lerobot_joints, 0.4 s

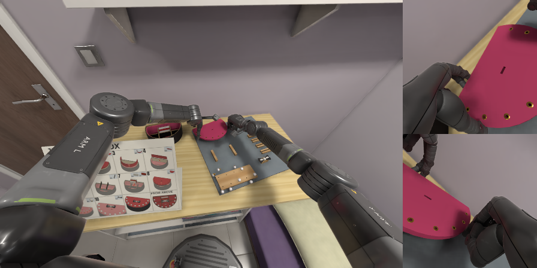R joints 66 15 -71 46 78 -18 -17, 721 -49 45, 35 23 -91, 74 52 42, 0, tips 21 44 80, 18 45 124, 6 44 75, -10 40 66, -22 39 60. L joints 94 16 -122 64 65 -44 75, 662 123 45, 0 0 -100, -99 -11 0, 83, tips 14 6 124, 24 -98 126, 6 -87 125, -9 -40 59, -21 -40 53. Torso joints 283. Base. Head 9 42. Camera 100 13 595, 69 12 -71, 16 -99 -1
{"right_j1.pos": 65.6, "right_j2.pos": 14.9, "right_j3.pos": -70.7, "right_j4.pos": 46.1, "right_j5.pos": 78.1, "right_j6.pos": -18.5, "right_j7.pos": -17.3, "right_grip.pos": 0, "right_thumb_x.pos": 21.3, "right_thumb_y.pos": 43.6, "right_thumb_z.pos": 80.4, "right_index_x.pos": 17.6, "right_index_y.pos": 45.3, "right_index_z.pos": 123.6, "right_middle_x.pos": 5.8, "right_middle_y.pos": 43.7, "right_middle_z.pos": 74.7, "right_ring_x.pos": -10.0, "right_ring_y.pos": 40.2, "right_ring_z.pos": 66.3, "right_little_x.pos": -22.2, "right_little_y.pos": 39.0, "right_little_z.pos": 59.7, "left_j1.pos": 93.6, "left_j2.pos": 16.4, "left_j3.pos": -121.6, "left_j4.pos": 63.7, "left_j5.pos": 65.0, "left_j6.pos": -44.1, "left_j7.pos": 74.7, "left_grip.pos": 87, "left_thumb_x.pos": 14.2, "left_thumb_y.pos": 5.7, "left_thumb_z.pos": 124.4, "left_index_x.pos": 23.5, "left_index_y.pos": -98.2, "left_index_z.pos": 125.7, "left_middle_x.pos": 6.0, "left_middle_y.pos": -86.7, "left_middle_z.pos": 125.2, "left_ring_x.pos": -9.4, "left_ring_y.pos": -40.0, "left_ring_z.pos": 58.6, "left_little_x.pos": -21.1, "left_little_y.pos": -40.1, "left_little_z.pos": 52.9, "t1.pos": 283.0, "forward.pos": 0.0, "left.pos": 0.0, "turn_left.pos": 0.0, "pan.pos": 9.3, "tilt.pos": 42.4}

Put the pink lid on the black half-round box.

{"right_j1.pos": 68.8, "right_j2.pos": 17.9, "right_j3.pos": -71.2, "right_j4.pos": 53.1, "right_j5.pos": 70.0, "right_j6.pos": -22.7, "right_j7.pos": -5.9, "right_grip.pos": 0, "right_thumb_x.pos": 22.1, "right_thumb_y.pos": 44.5, "right_thumb_z.pos": 81.3, "right_index_x.pos": 16.9, "right_index_y.pos": 48.9, "right_index_z.pos": 124.5, "right_middle_x.pos": 5.8, "right_middle_y.pos": 43.7, "right_middle_z.pos": 74.6, "right_ring_x.pos": -10.0, "right_ring_y.pos": 40.2, "right_ring_z.pos": 66.2, "right_little_x.pos": -22.1, "right_little_y.pos": 39.0, "right_little_z.pos": 59.6, "left_j1.pos": 98.6, "left_j2.pos": 17.8, "left_j3.pos": -120.9, "left_j4.pos": 67.3, "left_j5.pos": 68.5, "left_j6.pos": -47.0, "left_j7.pos": 72.8, "left_grip.pos": 71, "left_thumb_x.pos": 16.4, "left_thumb_y.pos": -3.6, "left_thumb_z.pos": 126.1, "left_index_x.pos": 24.0, "left_index_y.pos": -94.2, "left_index_z.pos": 126.5, "left_middle_x.pos": 6.5, "left_middle_y.pos": -83.1, "left_middle_z.pos": 124.6, "left_ring_x.pos": -10.4, "left_ring_y.pos": -41.2, "left_ring_z.pos": 57.4, "left_little_x.pos": -20.7, "left_little_y.pos": -40.7, "left_little_z.pos": 52.4, "t1.pos": 282.7, "forward.pos": 0.0, "left.pos": 0.0, "turn_left.pos": 0.0, "pan.pos": 9.2, "tilt.pos": 42.4}
